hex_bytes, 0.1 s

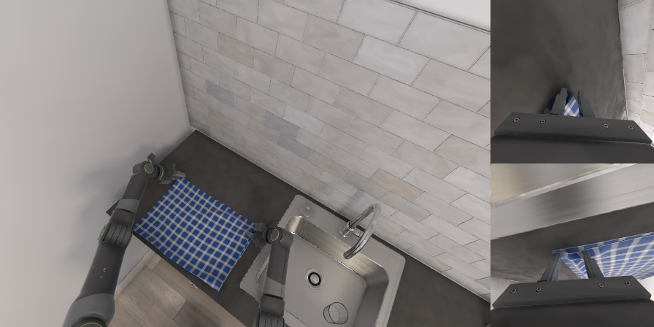R 96 1079 380, -44 79 42, -70 0 -72, 44. L -254 1069 635, 58 75 32, 74 -65 19, 22. Camera 1267, 5 83 56, 100 -6 0

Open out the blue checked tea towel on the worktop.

7F97FC7FF8008008009AA84F81B7FA81580E78BC5F
